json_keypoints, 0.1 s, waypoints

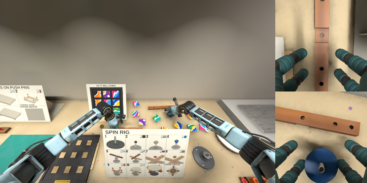R 587 -280 48, 48 13 -87, 26 -97 1, 72, tips 19 -44 131, 19 44 131, -19 34 133, -19 -34 134. L 449 136 60, 0 -24 -97, -100 1 0, 43, tips 19 29 131, 19 -29 131, -19 -29 131, -19 30 131. Base. Head 0 43. Camera 136 0 698, 73 0 -68, 0 -100 0
{"right": {"points": [528.7, -295.1, 152.4, 574.8, -235.8, 48.2, 598.7, -324.2, 48.8], "thumb": [18.6, -43.9, 131.2], "index": [18.6, 44.0, 131.1], "middle": [-18.6, 34.0, 133.5], "ring": [-18.6, -33.7, 133.6]}, "left": {"points": [448.7, 164.8, 176.3, 417.2, 136.1, 59.8, 479.8, 135.5, 59.8], "thumb": [18.6, 29.4, 131.2], "index": [18.6, -29.4, 131.4], "middle": [-18.6, -29.4, 130.9], "ring": [-18.6, 29.7, 131.5]}, "base": [0.0, 0.0, 0.000], "head": [0.001, 0.750]}

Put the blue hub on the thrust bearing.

{"right": {"points": [529.3, -296.3, 151.2, 575.1, -235.8, 47.6, 599.6, -323.7, 47.3], "thumb": [18.6, -43.7, 131.2], "middle": [-18.6, 24.0, 133.8], "ring": [-18.6, -23.8, 134.3]}, "left": {"points": [448.4, 158.5, 174.9, 416.4, 135.9, 57.1, 479.6, 135.3, 57.0], "thumb": [18.6, 30.0, 131.2], "index": [18.6, -29.6, 131.4], "middle": [-18.6, -28.2, 130.9], "ring": [-18.6, 29.9, 131.5]}, "base": [0.3, 0.7, 0.000], "head": [-0.010, 0.752]}
